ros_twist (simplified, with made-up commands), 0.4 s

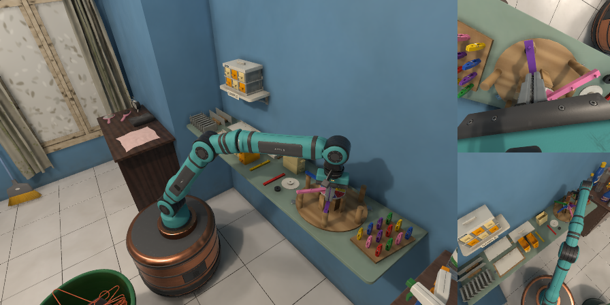R 925 -247 977, -2 -1 -100, -98 20 1, 3. Base. Camera 754 -1035 1718, -22 81 -55, 98 19 -11

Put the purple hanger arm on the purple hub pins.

twist: {linear: {x: 0.000, y: 0.002, z: -0.017}, angular: {x: 0.00, y: 0.00, z: 0.00}}
gripper: {position: 0.000}
cmd_vel: {linear: {x: 0.000, y: 0.000}, angular: {z: 0.000}}
